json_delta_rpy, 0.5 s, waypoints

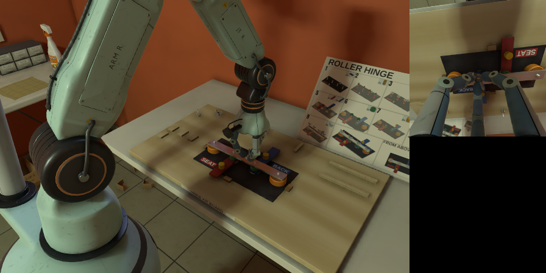R 398 -107 117, 0 0 -100, 62 79 0, 12, tips 0 -13 147, 14 9 146, -11 7 146. Base. Camera -188 -453 650, 62 54 -57, 64 -77 -4

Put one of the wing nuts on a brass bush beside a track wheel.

{"arm": {"position": {"x": 38.0, "y": -77.3, "z": -13.0}, "rotation": {"roll": -0.3, "pitch": -0.4, "yaw": -0.1}, "grip": 0.00, "thumb": {"thumb_x": 0.0, "thumb_y": 5.7, "thumb_z": -2.4}, "index": {"index_x": -7.9, "index_y": -5.5, "index_z": -3.9}, "middle": {"middle_x": 6.2, "middle_y": -4.1, "middle_z": -3.6}}, "base": {"forward": 0.1, "left": 0.3, "turn_left": 0.0}}
